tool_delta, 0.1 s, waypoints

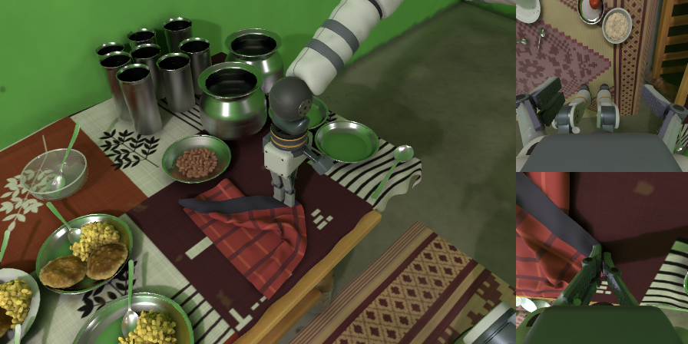R 45 593 506, 0 100 0, 62 0 79, 2. L 212 482 77, 0 100 0, -60 0 80, 120. Camera 612, -1 72 69, 100 2 0

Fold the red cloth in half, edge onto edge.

R494492480500500500498 L499500500500500500500
